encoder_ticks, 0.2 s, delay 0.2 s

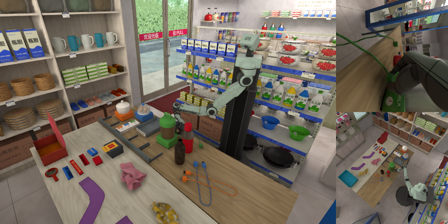R joints 74 33 67 -119 106 38, 426 -493 36, 68 -18 -71, 35 93 10, 10, tips 18 37 148, 20 77 150, 8 54 75, -14 52 68. Torso joints 569. Base. Camera 1729 -18 1043, -80 -34 -49, -39 92 -1
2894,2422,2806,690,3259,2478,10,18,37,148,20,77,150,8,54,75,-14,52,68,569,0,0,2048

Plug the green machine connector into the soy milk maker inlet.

2882,2432,2792,681,3245,2485,0,22,63,139,25,49,140,8,53,76,-14,52,68,569,0,0,2048
